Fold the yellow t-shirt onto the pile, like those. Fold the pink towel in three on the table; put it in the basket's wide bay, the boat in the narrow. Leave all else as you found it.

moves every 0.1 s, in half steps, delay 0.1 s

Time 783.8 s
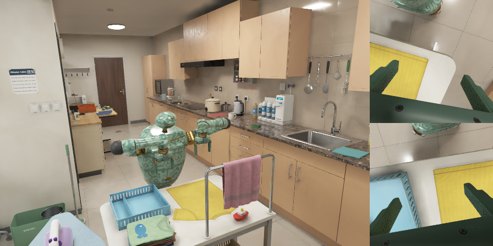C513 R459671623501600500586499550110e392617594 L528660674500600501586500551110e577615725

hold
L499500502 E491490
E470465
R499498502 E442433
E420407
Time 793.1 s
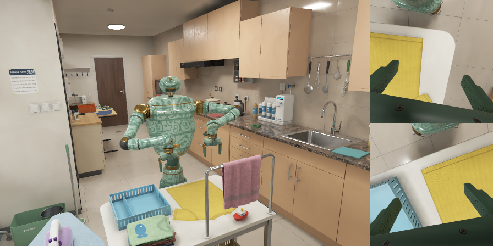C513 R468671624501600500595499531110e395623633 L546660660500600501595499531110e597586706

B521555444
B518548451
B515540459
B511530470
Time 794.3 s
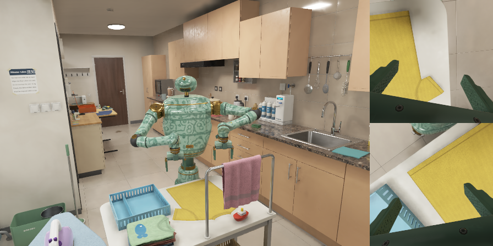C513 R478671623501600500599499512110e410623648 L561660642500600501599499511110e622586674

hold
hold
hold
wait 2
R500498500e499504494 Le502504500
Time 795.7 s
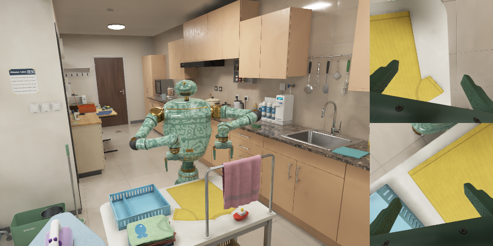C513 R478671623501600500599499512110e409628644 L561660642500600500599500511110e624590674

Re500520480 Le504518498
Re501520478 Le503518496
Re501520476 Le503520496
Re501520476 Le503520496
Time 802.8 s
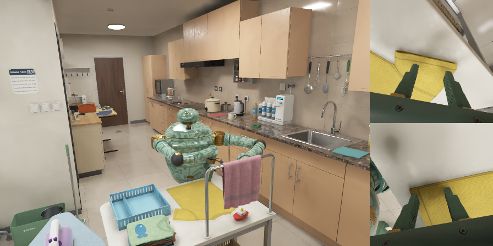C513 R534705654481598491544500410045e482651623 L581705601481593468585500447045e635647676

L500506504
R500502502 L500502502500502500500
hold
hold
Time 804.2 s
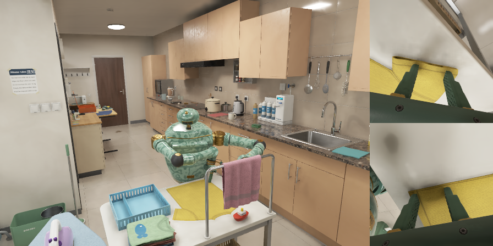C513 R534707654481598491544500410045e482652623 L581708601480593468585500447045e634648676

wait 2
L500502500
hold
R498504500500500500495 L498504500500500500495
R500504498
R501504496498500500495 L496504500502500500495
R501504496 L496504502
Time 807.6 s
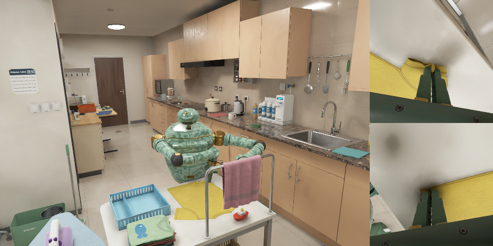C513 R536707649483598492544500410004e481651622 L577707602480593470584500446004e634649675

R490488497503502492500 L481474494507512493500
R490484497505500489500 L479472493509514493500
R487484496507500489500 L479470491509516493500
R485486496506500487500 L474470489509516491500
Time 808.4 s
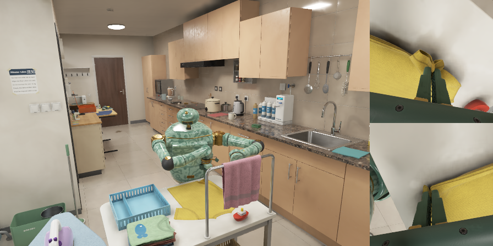C513 R530701647501600500544500410004e466655616 L567695598486598487569500427004e626643658

R483484492510500483500 L455464481510522485500
R479484493510500483500 L451464480510524485500
R479486493510500481500 L449466476510524485500
R479488491510500481500 L446472474512524482500
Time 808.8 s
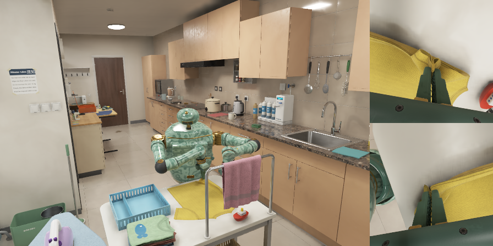C513 R526697645514599507544500410004e455659614 L557688593496600497555500417004e614637645

R479492491510500481500 L446482474510524483500
R479498491510500481500e441544511 L451498478508524483500
R479504493512500480500 L451512478508524481500
R479508493512500480500 L451524478505524479500
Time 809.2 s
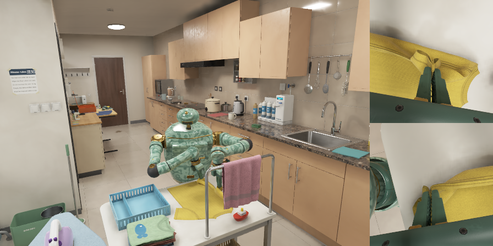C513 R522696643529595514544500410004e442666615 L546686588509600504539500408004e598631634

R479510493509500479500 L451530478504524481500
R481510494510500481500 L457532479504524483500
R481510494510500481500 L461532481504524483500
R483510494510500483500 L466530484504522483500
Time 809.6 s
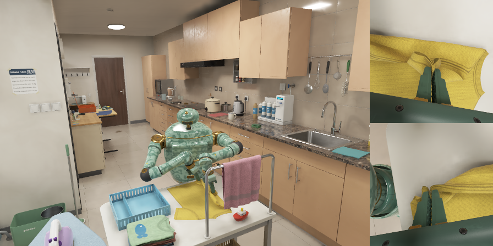C513 R517698641542588521544500410004e429676621 L536692583523597506522500402004e580634627

R485510496508500483500 L468528486502520484500
R488508498508500485500 L470524486500518484500
R488508498508500485500 L472522487498516486500
R487510496506500485500 L478520489499514488500
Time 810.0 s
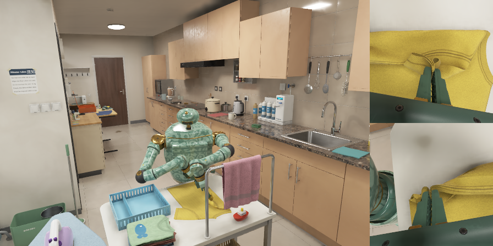C513 R514700640553581526544500410004e419682627 L530698579536593503508501400004e566638625

R490510497504500487500 L481518492499514488500
R492508497505500489500 L481516492499514488500
R492506499505500491500 L483514494499512490500
R492506499505500491500 L487512496501510492500
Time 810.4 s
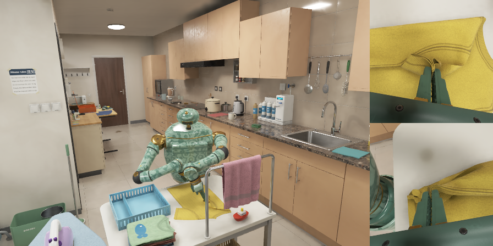C513 R512702639560574529544500410004e412686633 L525702577544590499498500400004e556641625

R496506499505500491500 L491510495501508494500
L494506499500504496500
L498502500
R500500502
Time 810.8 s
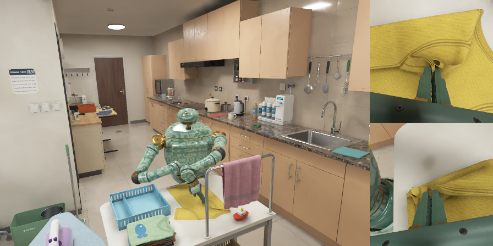C513 R511703638563571531544500410004e409688636 L524704577548588498493501400004e551644626

hold
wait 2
R504496503 L506490503
R507490505500500498500 L511482507500498502500
R511488507 L515476508500494502500
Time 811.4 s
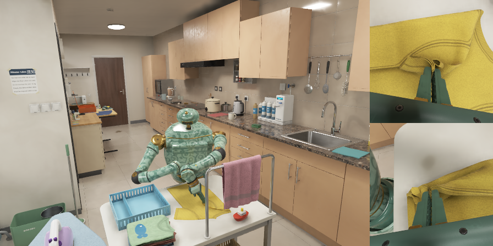C513 R511703639563571531544500410004e409688636 L524703577547588497494500400004e552643625

R513486508502498498500 L519474510500492502500
R515484510502498498500 L524472513500492502500
R517484510501500496500 L528470515500492504500
R517484510 L528468517500490504500
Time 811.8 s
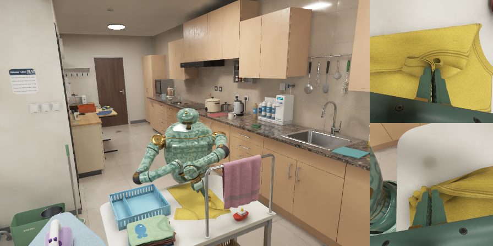C513 R514700640564570532544500410004e412688635 L528698579546589499498500400004e558639625

R520484512501500496500 L530468516500488502500
R522486511501500496500 L532470516500488502500
R522488511501500496500 L534472518500488504500
R522490511501500496500 L534474518499488506500
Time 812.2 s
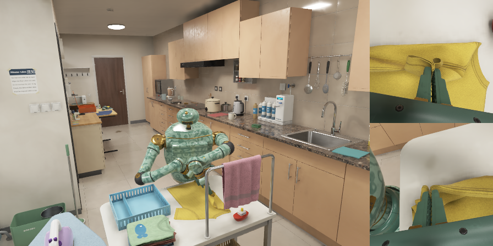C513 R518697642566567533544500410004e416689634 L535691582544590503506500400004e567632625

R522492511501500494500 L534478518499486506500
R520492512503500494500 L532480518500486504500
R519492510 L530482518500488504500
R517494508501500496500 L528484515500490504500
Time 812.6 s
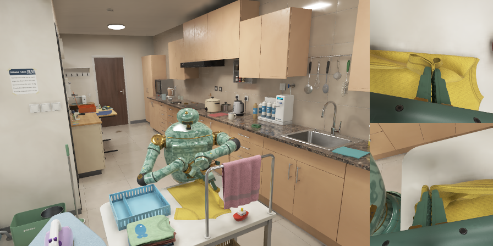C513 R523696644569564534544500410004e420691634 L542687585540592506516499401004e576627627

R515496508501500496500e517512506 L526488513500492504500
R513498508 L522492511500492502500
R511498507500500498500 L517494510500494502500
R506498503500500498500 L509496507500496502500
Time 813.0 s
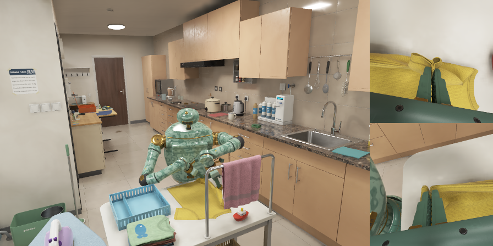C513 R526695646570562535544500410004e423693634 L548684588537593508522500403004e583625629

hold
hold
hold
hold
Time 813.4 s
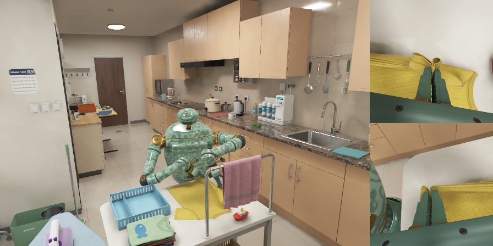C513 R527695646571562535544500410004e424693634 L549684589536593509524500403004e585625630

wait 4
Re498492496
Re485472480
Re478452466
Re475442463
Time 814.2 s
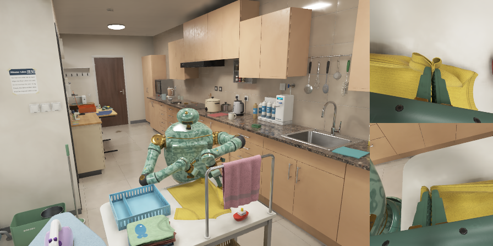C513 R527695646571562535544500410004e422690633 L549684589536593509524500403004e584624630

Re477438465
Re482436466
R498500500e486446471
Re492470485
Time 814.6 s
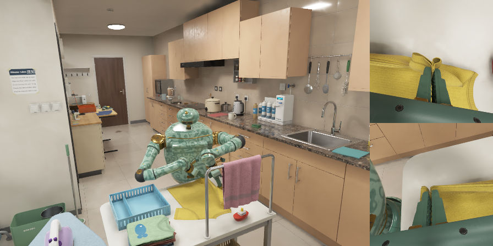C513 R527695646571562535544499410004e418677625 L549684589536593509524500403004e584624630

hold
hold
hold
hold
R500500502 L509500505498496500500
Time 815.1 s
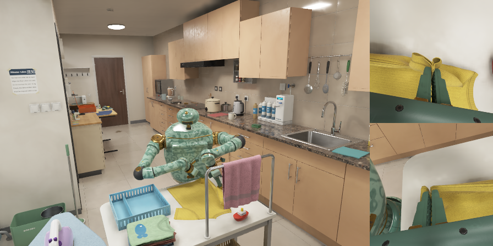C513 R527695646571562535544499410004e417674623 L549684589536593509524500403004e584625630

R502500502502500500500 L515500508494492501500
R504500503 L522502511490490503500
R504502503502500498500 L526504513488488503500
R504502503 L530504516487486506500
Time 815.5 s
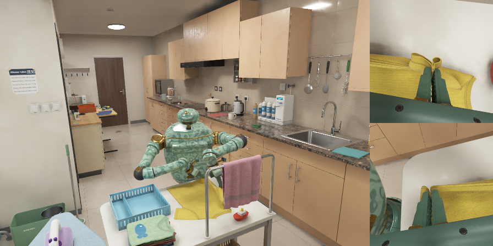C513 R527695646571561535544500410004e417674623 L552684590534594507529496404004e589624631

R504502501502500498500 L532504518485484506500
R504502503501500496500 L534504518485482506500
R504502503 L534506518486484504500
R504502503 L532504516486484504500
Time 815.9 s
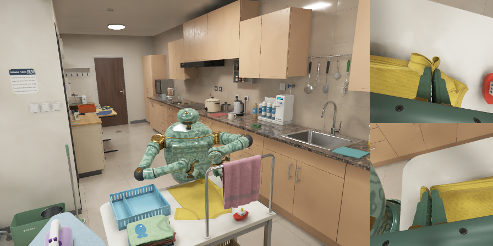C513 R528696647572559536544500410004e417676624 L559686593530595500540487409004e600625636

R504502503502500498500 L528504515488486503500
L522504511490490503500
R502500502 L517502510492492503500
L509500507
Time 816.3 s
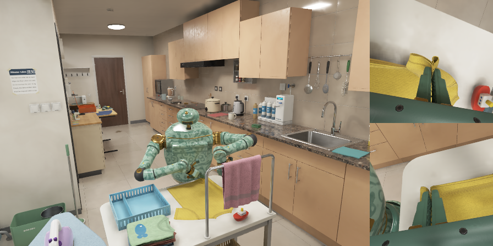C513 R529696647573558536544501410004e417677624 L565687596528596494549480415004e608626641

hold
hold
hold
hold
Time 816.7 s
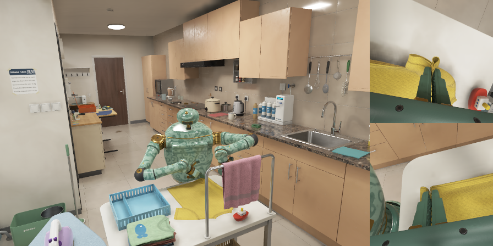C513 R529696647573558536544501410004e418677624 L566687597527596493551480416004e609626643

hold
hold
R498500500 L494498499498500496500
R498500498 L489498495497500494500
R496498499 L483500492497500492500
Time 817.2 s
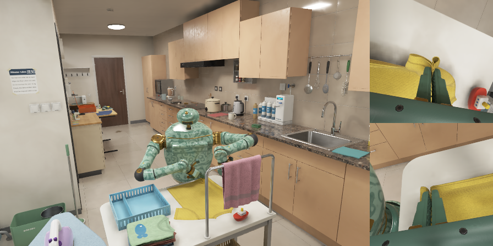C513 R529696647573558536544501410004e418677624 L565687597529595492550478416004e609626642

R496498499500500498500 L481502490497500490500
R494500499 L478502489497500490500
R494500499 L476500489497500488500e463500476
R494500497 L472502487496500486500
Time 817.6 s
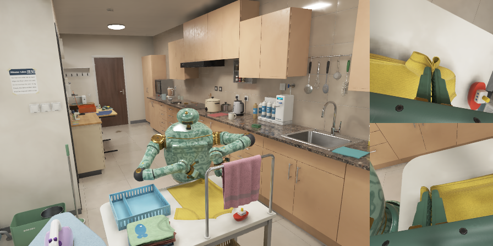C513 R528696646574557536544500410004e416677625 L561687594535593490549473417004e603624638

R492500497 L470504486496502486500
R490500497 L468506484498504486500
R492500497 L466506484500506486500
R491502495 L466510482504508485500
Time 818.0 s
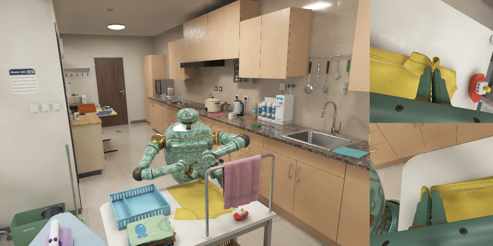C513 R526696645574557536544500410004e415677625 L554689591544589488544467416004e593624633

R489504495 L463514480506510485500
R489504495 L463518480508510487500
R490502497 L464520482508510487500
R490502497 L466518484511512489500
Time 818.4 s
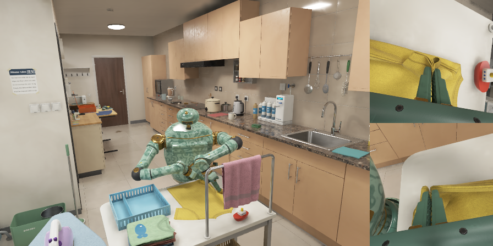C513 R524697644574557536544500410004e412676626 L547692587553584490535468412004e579626628

R490504497 L468516484511512491500
R491504495 L470516486513512492500
R491502495 L472516487513512494500
R492502497 L476514489512512497500
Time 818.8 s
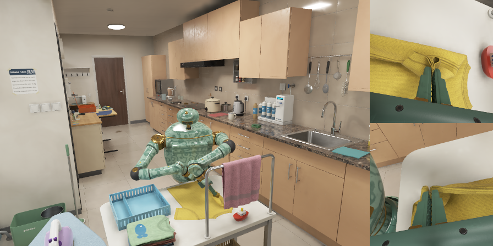C513 R522698643574557536544500410004e410676627 L540696583558581493525475406004e567631625

R492502499 L481514490512510497500
R492502499 L483512492510510497500
R494502499 L483510492508508499500
R496502500 L487508494508506499500
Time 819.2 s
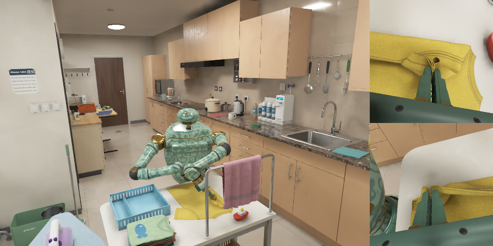C513 R520699643574557536544500410004e408676628 L536699581560580496517482403004e559635625

R496502500 L489506495506506497500
L494504499504504498500
hold
hold
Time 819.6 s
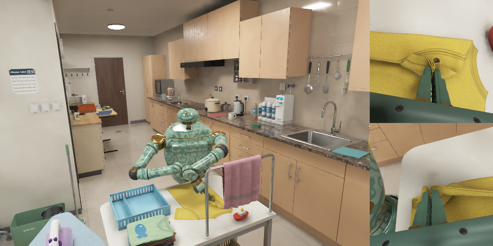C513 R520699642574557536544500410004e407676629 L534700580561579498514487402004e555638625

hold
R494498499 L498498500
R490498497 L498498498
R485500496 L496500499
R483500496 L496500499
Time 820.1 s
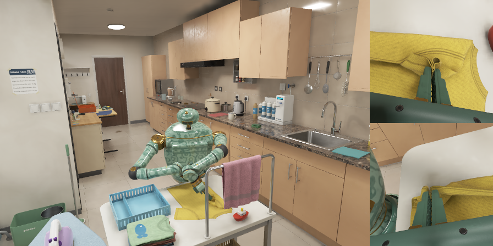C513 R518699642574557536544500410004e406676629 L534700580561579498514486402004e555638625

R483498496
R488498498 L496498500
R494500499
hold
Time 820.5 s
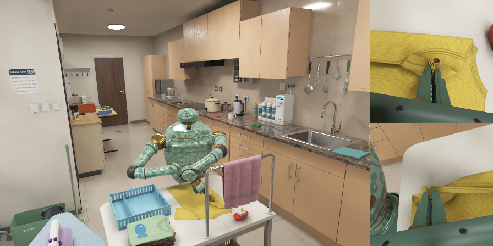C513 R515699641574557536544500410004e403675630 L533700579561579498514486402004e554639625

hold
hold
hold
R500498502500500500536 L500498500500500500536
hold
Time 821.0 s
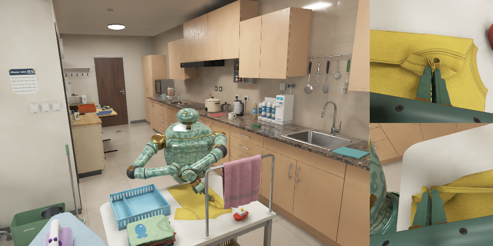C513 R515699641574557536544500410005e403675631 L533700579561579498514486402004e553639625

hold
R500500500 L500500502
hold
R498500500 L500500500
R496498500 L498498498
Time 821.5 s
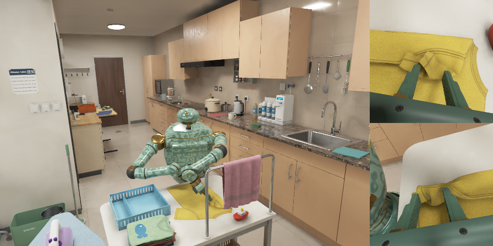C513 R515699641574557536544500410040e403675631 L533701579561579498514486402040e553639625

R494498499 L496498499
R494498497 L494498499
R491500495 L494500499
R487496496497500504500 L494496499499500506500
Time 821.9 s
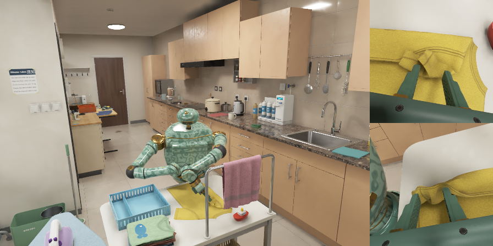C513 R514699640574557536544500410040e402674631 L532700579561579498514487402040e552639625

R485488494494500513500 L492488499496498517500
R483480492490500519500 L492478499495498523500
R481472490490500519500 L492468499495498525500
R479468493492500517500 L492466499497496523500
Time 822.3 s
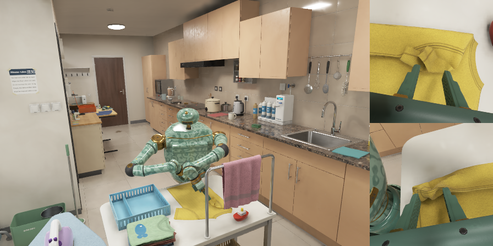C513 R510696638568566533544500410040e401670629 L530698578551586496517486402040e556637625

R481468492492500515500 L492468499498496518500
R485474494493500511500 L492474499498498512500
R491482495497500506500 L494482501499500508500
R494490497499500504500 L498490500
